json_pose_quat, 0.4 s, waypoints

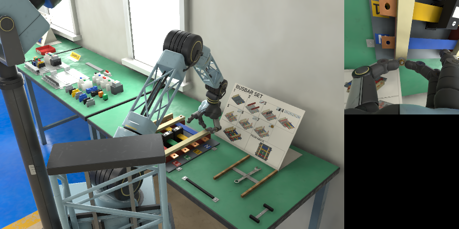R 673 -435 72, 16 12 -98, 80 57 20, 13, tips 0 -18 157, 30 103 172, 0 18 161, -30 103 172. Base. Camera -883 -93 1066, 86 -9 -49, -13 -99 -4
{"arm": {"position": [0.673, -0.435, 0.072], "rotation": [0.043, 0.455, 0.884, 0.093], "gripper": 0.013, "thumb": [0.000, -0.018, 0.157], "index": [0.030, 0.103, 0.172], "middle": [0.000, 0.018, 0.161], "ring": [-0.030, 0.103, 0.172]}, "base": [0.000, 0.000, 0.000]}

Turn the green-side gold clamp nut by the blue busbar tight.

{"arm": {"rotation": [0.006, 0.056, 0.993, 0.107], "gripper": 0.003, "thumb": [0.000, -0.013, 0.158], "index": [0.030, 0.124, 0.156], "middle": [0.000, 0.012, 0.160], "ring": [-0.030, 0.125, 0.156]}}
